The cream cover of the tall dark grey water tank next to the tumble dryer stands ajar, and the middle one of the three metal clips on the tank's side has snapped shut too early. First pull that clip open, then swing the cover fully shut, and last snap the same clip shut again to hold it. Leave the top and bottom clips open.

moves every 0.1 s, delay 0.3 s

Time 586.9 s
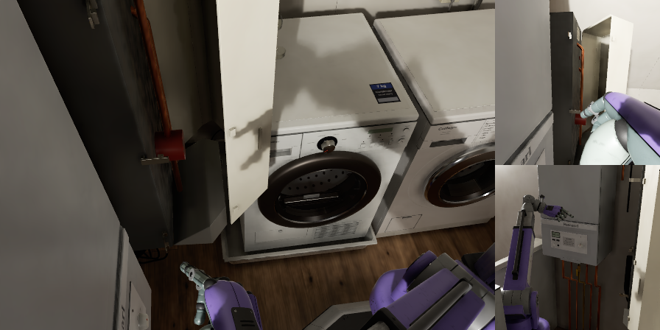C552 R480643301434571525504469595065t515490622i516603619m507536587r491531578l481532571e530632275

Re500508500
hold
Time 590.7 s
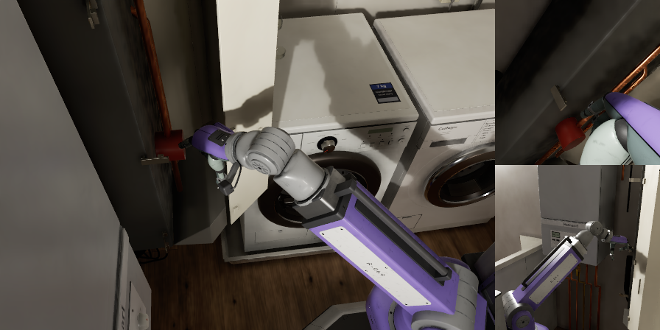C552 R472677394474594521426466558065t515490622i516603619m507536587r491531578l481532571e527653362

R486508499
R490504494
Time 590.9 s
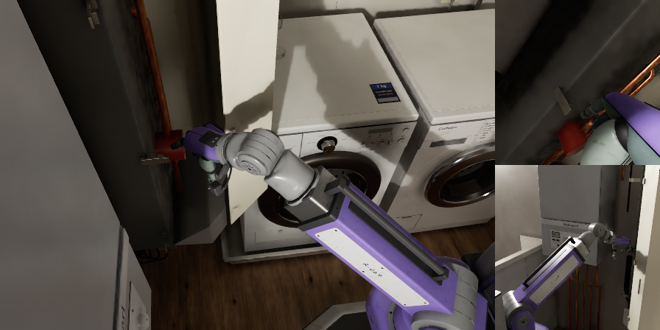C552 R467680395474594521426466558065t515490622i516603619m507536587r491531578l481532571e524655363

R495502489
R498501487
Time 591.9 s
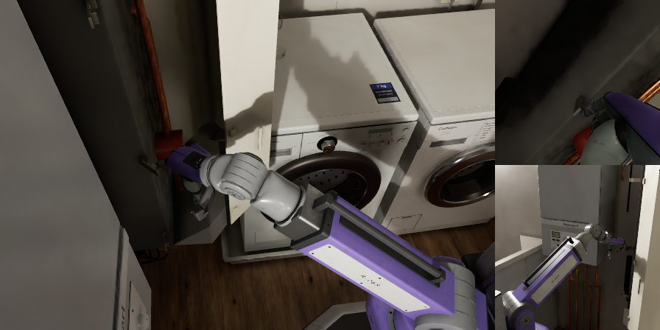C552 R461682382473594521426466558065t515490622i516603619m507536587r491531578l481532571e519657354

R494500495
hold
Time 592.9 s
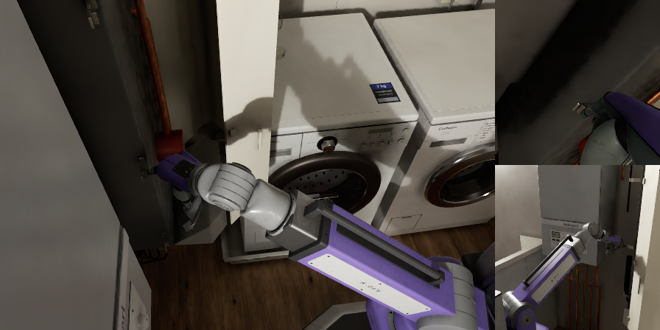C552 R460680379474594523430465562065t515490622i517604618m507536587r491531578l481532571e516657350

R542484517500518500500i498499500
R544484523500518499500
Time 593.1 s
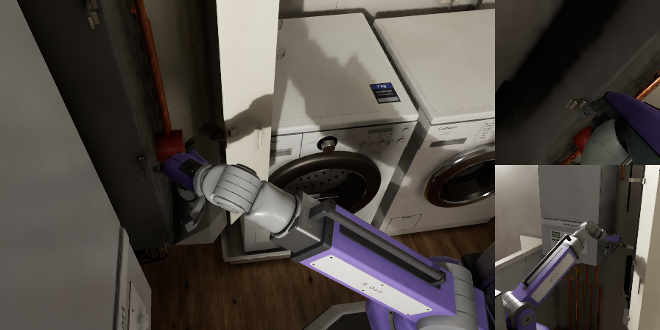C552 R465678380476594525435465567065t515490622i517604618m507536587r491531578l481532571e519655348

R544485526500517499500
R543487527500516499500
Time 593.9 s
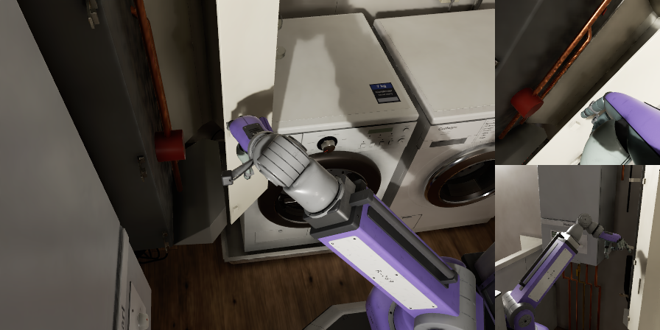C552 R502667401490595530471468590065t515490622i516603618m507536587r491531578l481532571e535646355

R541494540498505497500
R538496542499501498500
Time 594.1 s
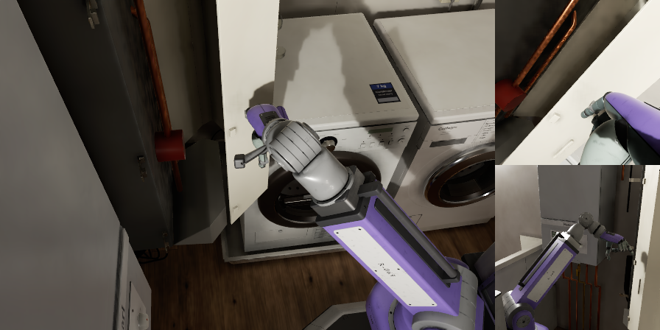C552 R511665408494595530477470592065t515490622i516603618m507536587r491531578l481532571e539644359

R532498543500496499500
R523499541501491500500
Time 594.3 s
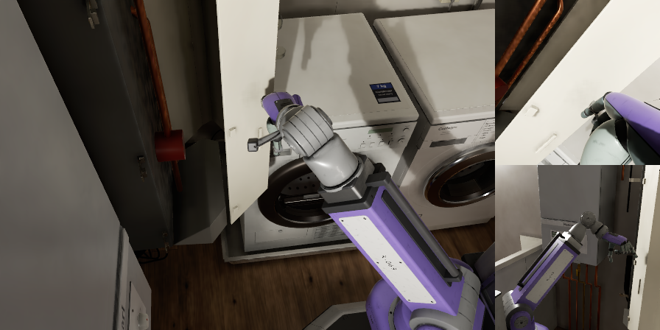C552 R517664414496596529478471593065t515490622i516603618m507536587r491531578l481532571e544642366

R515499537501486501500
R507498528502483502500
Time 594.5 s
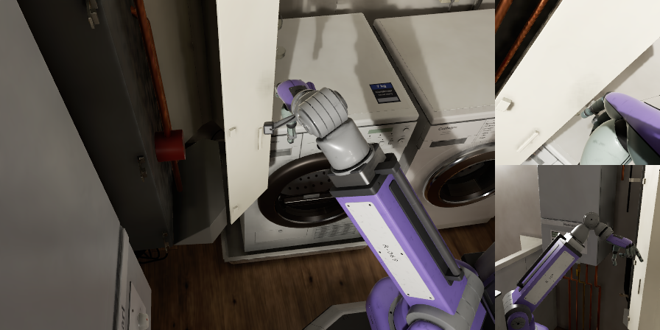C552 R523664422496596528476472593065t515490622i516603618m507536587r491531578l481532571e549642373

R502499521503481503500
R497500514503481503500
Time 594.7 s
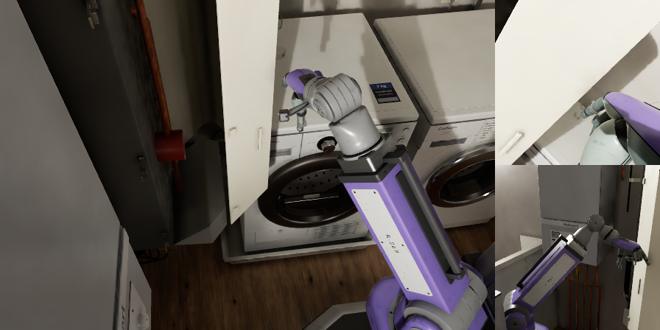C552 R527664431492596527465472589065t515490622i515603618m507536587r491531578l481532571e555642380

R494500509502481503500
R493500504501483502500
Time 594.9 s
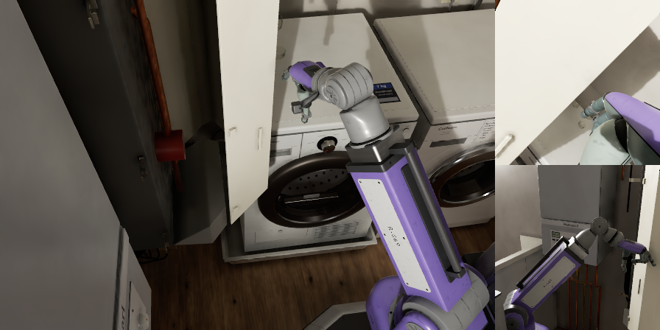C552 R527664435487595528454469583065t515490622i515603618m507536587r491531578l481532571e559642385

R493500500501486501500
R493500496500489501500
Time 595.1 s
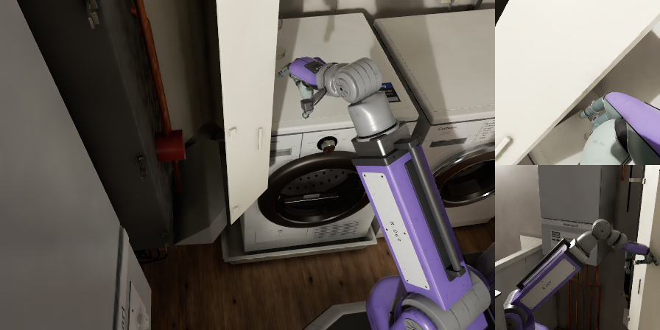C552 R526664436483595527447468578065t515490622i515603618m507536587r491531578l481532571e562643388

R493500491500489501500
R493500485499490501500
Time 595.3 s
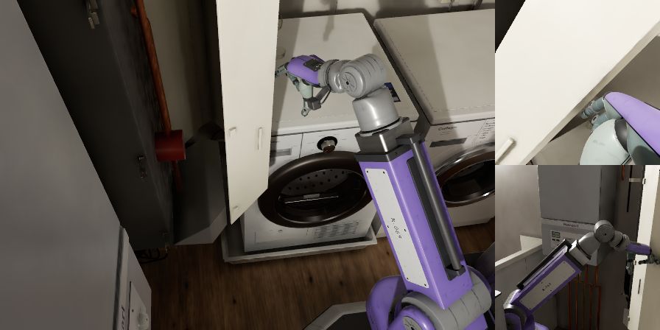C552 R524664436479594525438467571065t515490622i515603618m507536587r491531578l481532571e564643391

R492499480499491500500
R489499477499492500500
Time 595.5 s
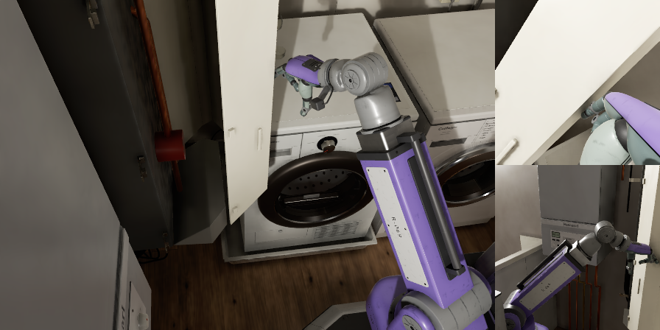C552 R522664434477594523433467566064t515490622i515602619m507536587r491531578l481532571e564643391

R486499476498493499500
R483499475497494499500
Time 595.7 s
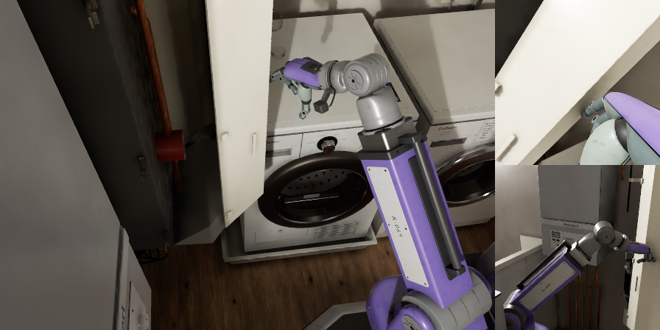C552 R521664431476594522430467563065t515490622i515603619m507536587r491531578l481532571e565643390

R481498476498495499500
R480499476498497499500
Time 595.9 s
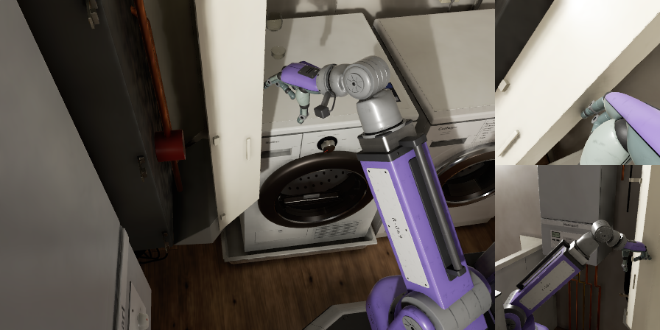C552 R518664425475595519426469560065t515490622i515603618m507536587r491531578l481532571e563643388

R479499476499499499500
R479499477500501500500
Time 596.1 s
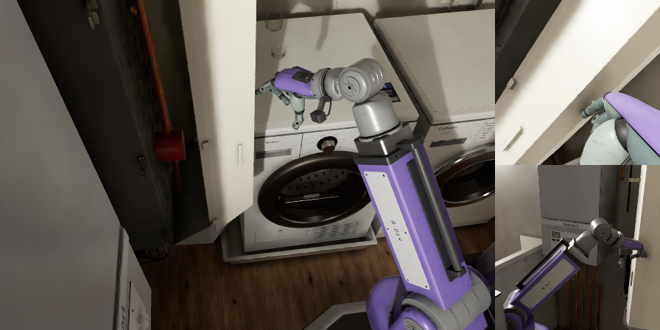C552 R514663420475595517424470558065t515490622i515603618m507536587r491531578l481532571e561642385

R480499479500503500500
R481500481500504500500
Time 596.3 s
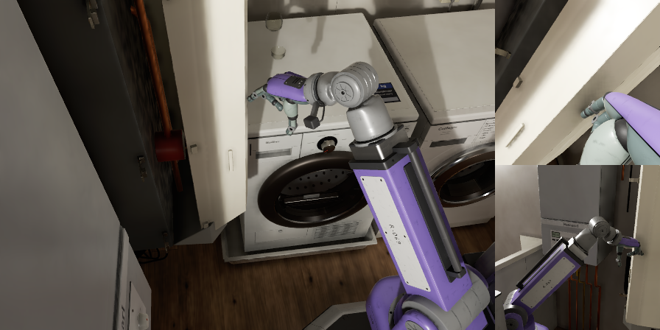C552 R510663416476596517424471558065t515490622i515603618m507536587r491531578l481532571e557642382

R481500483500505500500
R482500485501505500500
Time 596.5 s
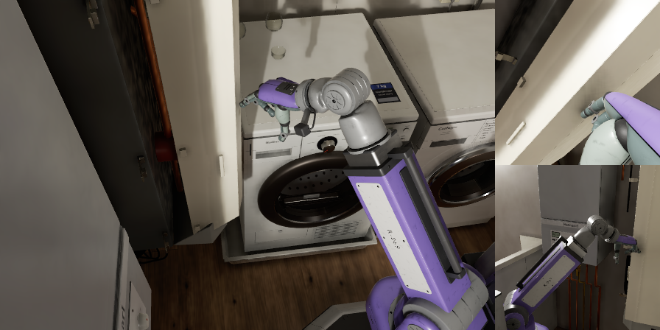C552 R505663411477596517425471560065t515490622i515603618m507536587r491531578l481532571e554642378

R483500487501506500500
R484500489501506500500
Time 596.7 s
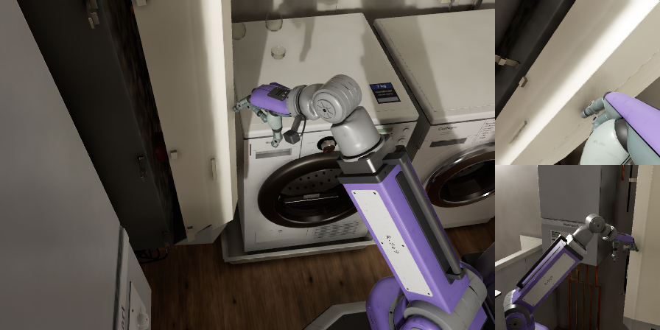C552 R502663408477596519427471562065t515490622i515603619m507536587r491531578l481532571e550642374

R485500490501507500500
R487500492501506500500
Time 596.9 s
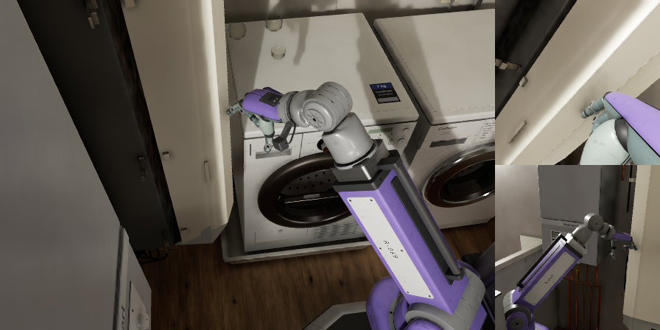C552 R498663405478595520430470565065t515490622i515603618m507536587r491531578l481532571e546642370

R489500493501506500500
R492500495501504500500
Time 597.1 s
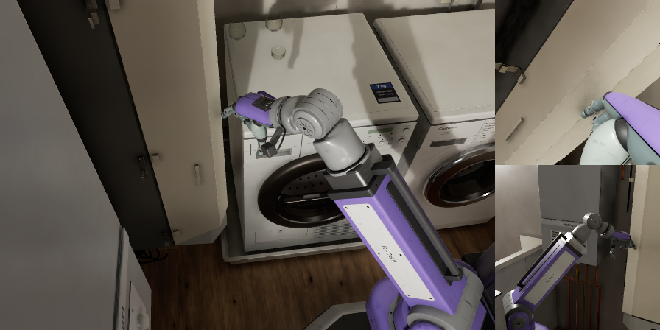C552 R495663403479595522433470568065t515490622i515603618m507536587r491531578l481532571e543642367

R495501497
R497501499500500500500i503504499
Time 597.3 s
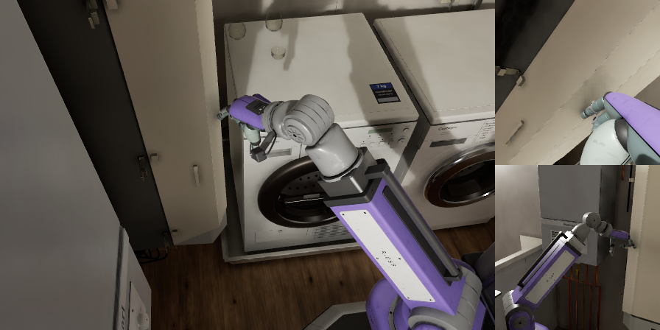C552 R494663402480595523436469570064t515490622i514601619m507536587r491531578l481532571e540642365

Ri504505499
Ri504506498
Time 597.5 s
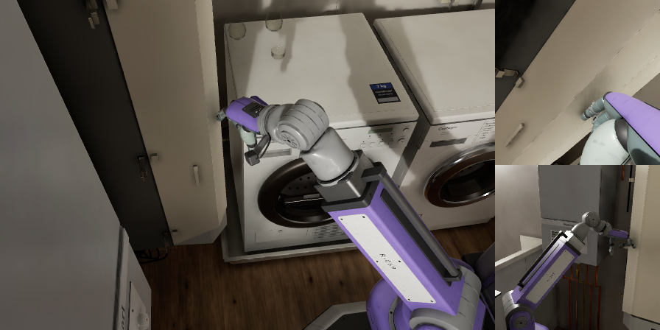C552 R493663402481595524437469571063t515490622i513600619m507536587r491531578l481532571e539642364

R499500499i505507498
R502500491499499499500i505507498
R505500482499499498500i505508498
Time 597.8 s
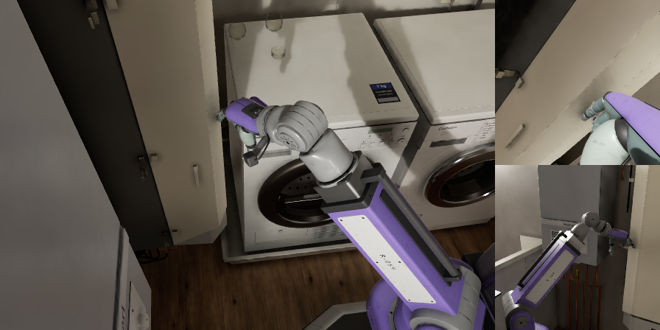C552 R493663401480595524438469572063t515490622i513600619m507536587r491531578l481532571e539642364

R503500475i504506498
R498500471500498499500i500500501
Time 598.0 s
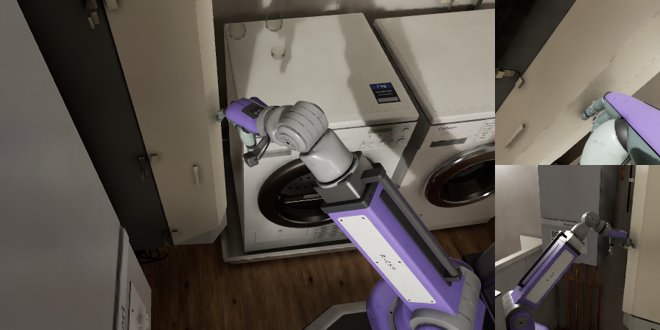C552 R494663399481595524437470572065t515490622i517604618m507536587r491531578l481532571e539642363

R486501470500496500500i497497501
R475503470500493501500i497496501
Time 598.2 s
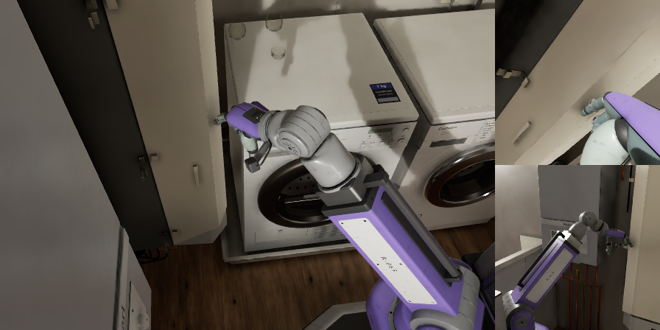C552 R494664395482595524437470572067t515490622i519607617m507536587r491531578l481532571e540642359

R464507473500491502500
R456510476499489502500
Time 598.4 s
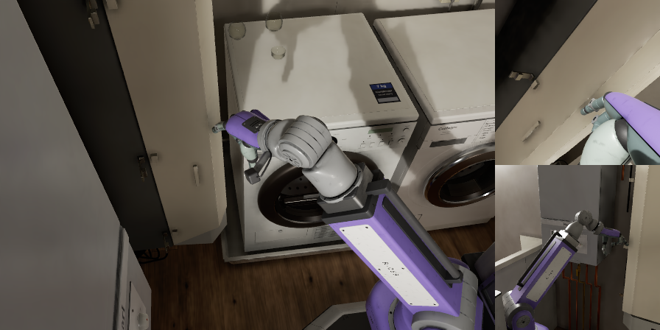C552 R491664387481595524435470569065t515490622i517605618m507536587r491531578l481532571e539642354

R451512481499489502500
R449512486499490501500
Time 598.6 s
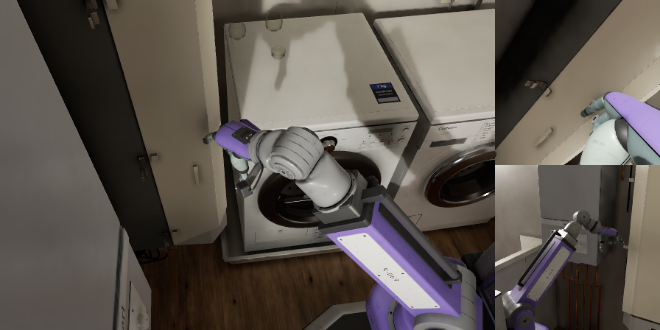C552 R483666382478595523430469565065t515490622i516603618m507536587r491531578l481532571e534643351

R451512491499492501500
R454511496499494501500
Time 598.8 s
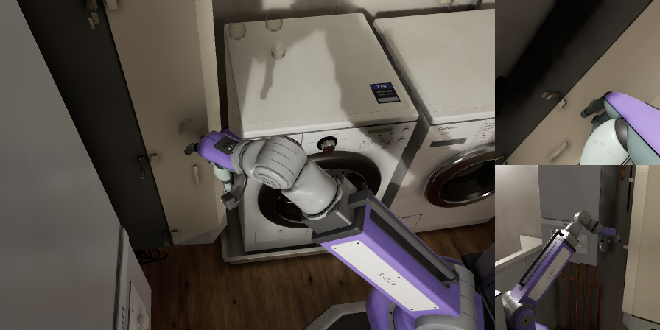C552 R475667379477595521427469561065t515490622i516603618m507536587r491531578l481532571e528645350

R462512500499495501500
R470514502
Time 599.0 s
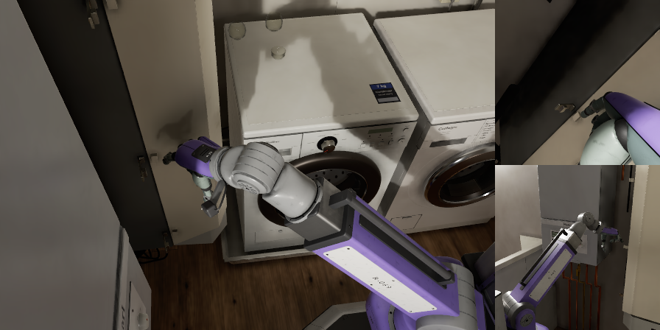C552 R462670376475595519423469556065t515490622i516603618m507536587r491531578l481532571e520646350

R479516503500497501500
R487516503
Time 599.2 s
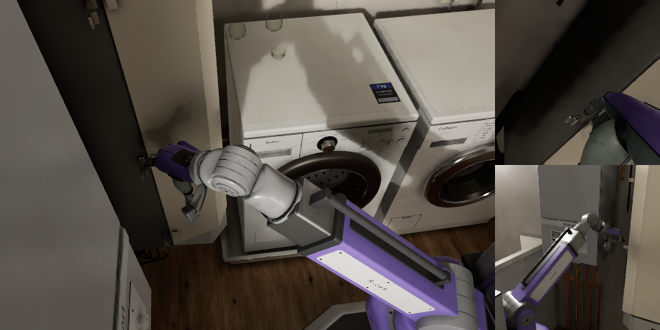C552 R456672376475595518422469554065t515490622i516603618m507536587r491531578l481532571e513648351

R496514504500498500500
R503511504
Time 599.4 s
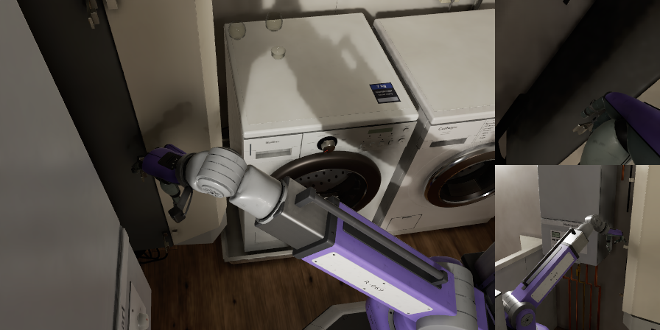C552 R451676376474595517421469552064t515490622i516603618m507536587r491531578l481532571e509650352

R509507504
R513504504
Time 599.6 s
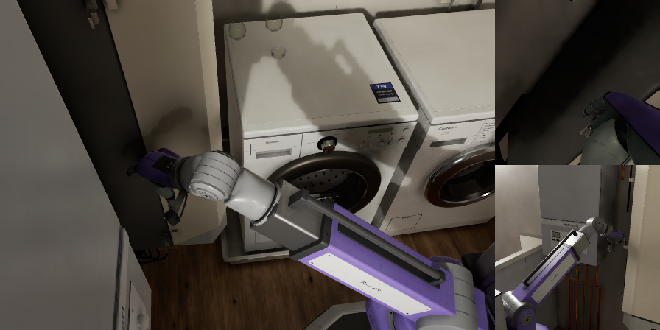C552 R450679377474595517420469552065t515490622i516603618m507536587r491531578l481532571e508653352

R516502503500499500500
R517500503
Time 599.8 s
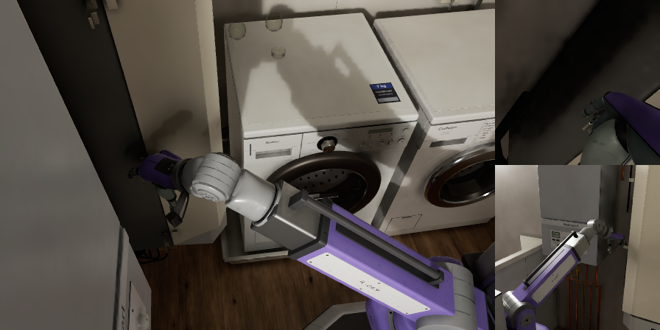C552 R452681378474595517420469551065t515490622i516603618m507536587r491531578l481532571e510654353

R518500505
R517500508
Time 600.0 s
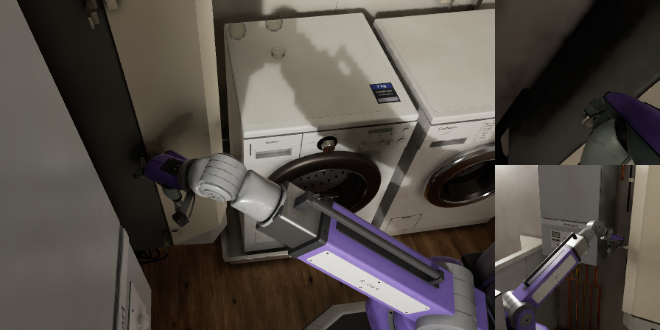C552 R454681378474595517420469551065t515490622i516604618m507536587r491531578l481532571e513655354

R516500510
R514499511i499499500
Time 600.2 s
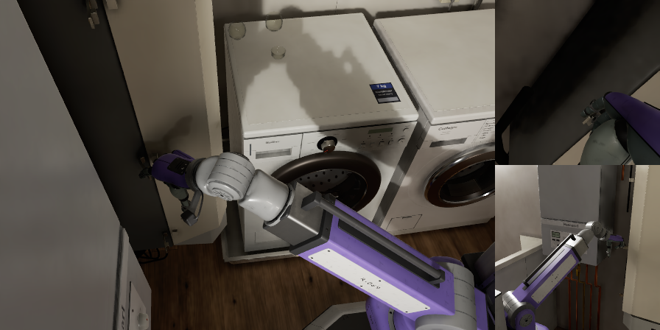C552 R458681379474595517419469551065t515490622i516604618m507536587r491531578l481532571e516655354

R512499513501500501500
R509500513i499498500
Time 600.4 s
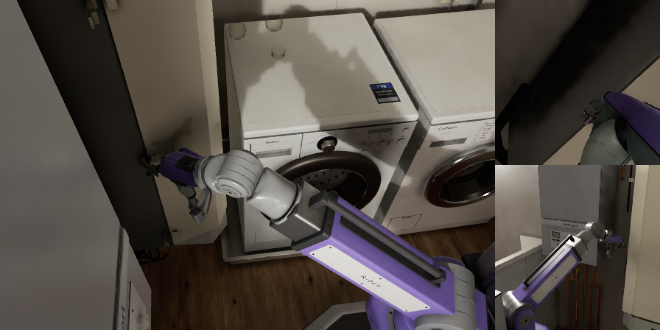C552 R462681381474595517419469551065t515490622i516604618m507536587r491531578l481532571e519656356

R507500512501501500500i499497501
R504500511501501500500i500498501
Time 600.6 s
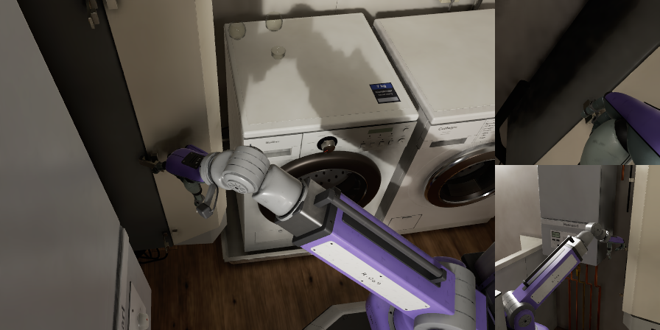C552 R464681383473595517420469550064t515490622i516603618m507536587r491531578l481532571e521656358

R502500506i500501501
R501500503i500503500
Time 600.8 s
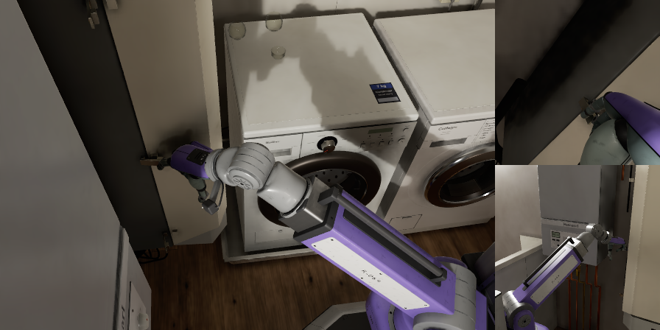C552 R465681386473595517420468550064t515490622i515601618m507536587r491531578l481532571e523656359

Ri499505499
Ri499505498
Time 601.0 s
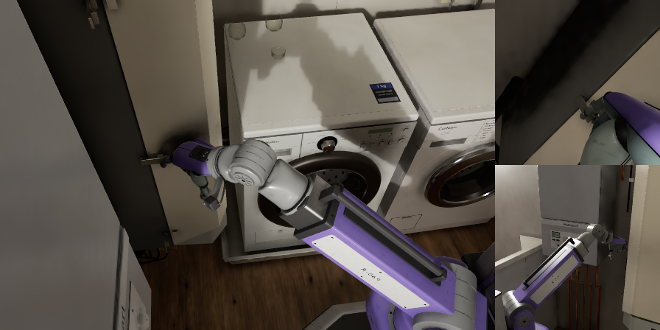C552 R466681387473595518420468550063t515490622i517599620m507536587r491531578l481532571e523657360

Ri498506497
R502499500500497500500i498507497
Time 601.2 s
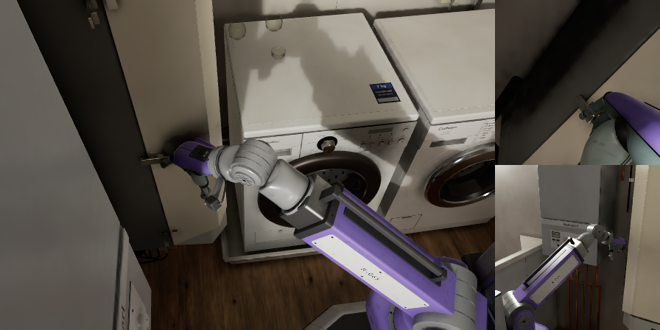C552 R466681387473595518420468550063t515490622i517599620m507536587r491531578l481532571e523657360

R506497497500490500500
R511494494499485500500i498507497
R515492490498483500500i499501499
R518490487498482500500i500498501
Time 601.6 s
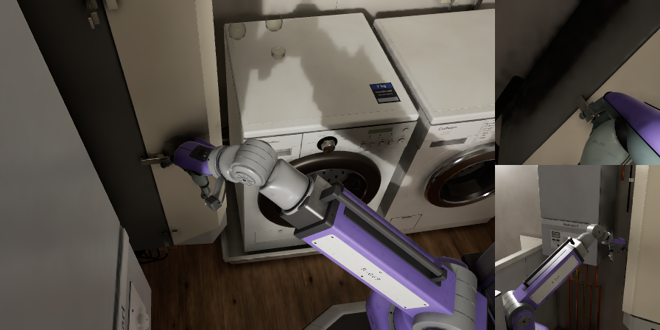C552 R466681387473595518418468547065t515490622i516603619m507536587r491531578l481532571e525656361

R520487486498481499500i501497501
R522484486498481499500i501498501
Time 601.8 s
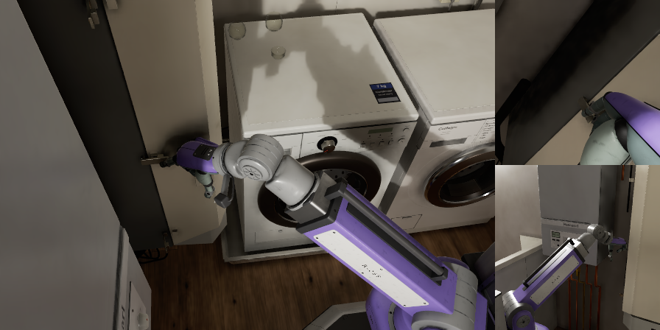C552 R468680385471595514413468538067t515490622i515607617m507536587r491531578l481532571e529655364

R525479486498481499500
R528477485498483499500
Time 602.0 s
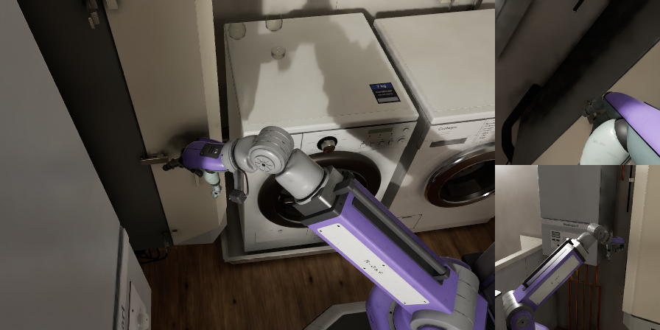C552 R473677382470595508408469524065t515490622i515605618m507536587r491531578l481532571e533653366

R528475485498486499500
R525477486499490499500
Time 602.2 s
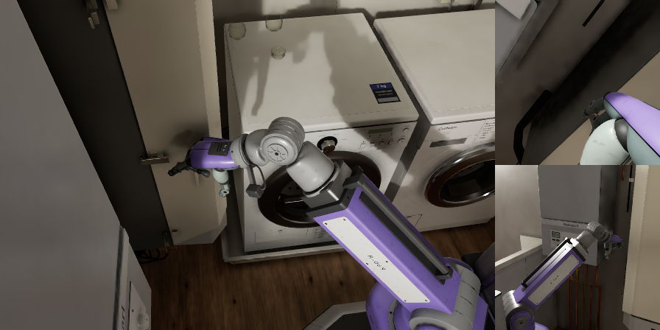C552 R477674379469595504406469515065t515490622i515604618m507536587r491531578l481532571e537650368

R519482488499495499500
R512489492499498499500
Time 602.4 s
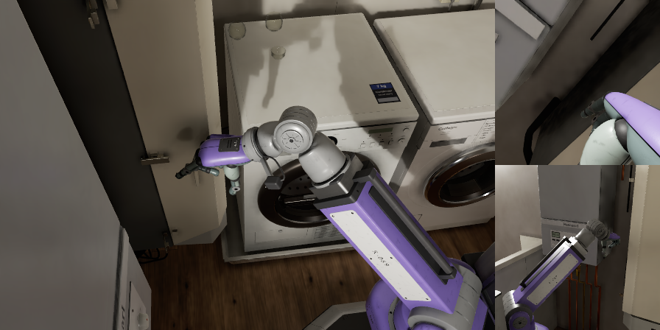C552 R484668375469595499405470503065t515490622i516604618m507536587r491531578l481532571e541646369

R506495497
hold
